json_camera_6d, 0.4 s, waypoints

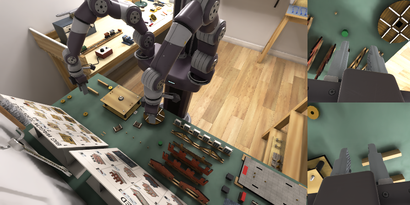R -415 -71 900, -5 68 73, -73 -53 44, 32. L -2 65 680, 0 63 77, 21 -76 62, 34. Base. Camera 1508, 1 -64 -77
{"right": {"position": [-0.415, -0.071, 0.900], "rotation": [-0.682, 0.512, -0.523, -0.730, -0.526, 0.437], "gripper": 0.032}, "left": {"position": [-0.002, 0.065, 0.680], "rotation": [-0.978, -0.162, 0.130, 0.208, -0.755, 0.621], "gripper": 0.034}, "base": [0.000, 0.000, 0.000]}

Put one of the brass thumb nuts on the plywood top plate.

{"right": {"position": [-0.553, -0.057, 0.902], "rotation": [-0.762, 0.384, -0.520, -0.635, -0.600, 0.487], "gripper": 0.040}, "left": {"position": [-0.002, 0.065, 0.680], "rotation": [-0.978, -0.162, 0.131, 0.209, -0.756, 0.621], "gripper": 0.034}, "base": [0.000, 0.000, 0.000]}
